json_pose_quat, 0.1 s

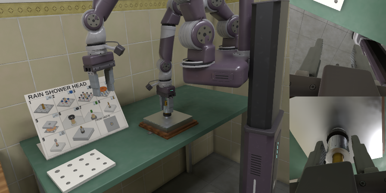R 283 88 91, 0 1 -100, -94 34 0, 48. L 261 492 311, 0 -1 -100, -1 -100 1, 52. Base. Camera -315 974 510, 61 -73 -31, -79 -61 -10
{"right": {"position": [0.283, 0.088, 0.091], "rotation": [0.004, -0.573, 0.820, 0.002], "gripper": 0.048}, "left": {"position": [0.261, 0.492, 0.311], "rotation": [0.006, 1.000, -0.004, 0.001], "gripper": 0.052}, "base": [0.000, 0.000, 0.000]}

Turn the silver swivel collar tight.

{"right": {"position": [0.283, 0.088, 0.092], "rotation": [0.003, -0.743, 0.670, 0.003]}}
